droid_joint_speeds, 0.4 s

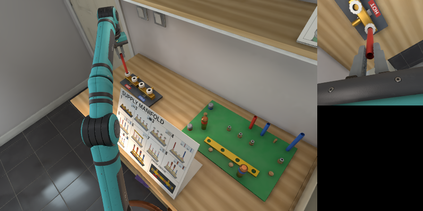R joints -51 31 46 0 102 -20, 609 681 212, 0 0 -100, -95 32 0, 14. Base. Camera 269 -177 833, 32 54 -78, 76 -64 -13

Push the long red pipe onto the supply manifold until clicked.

[0.00, -0.01, 0.02, 0.00, -0.01, 0.00, 0.93, 0.000, 0.000, 0.000]
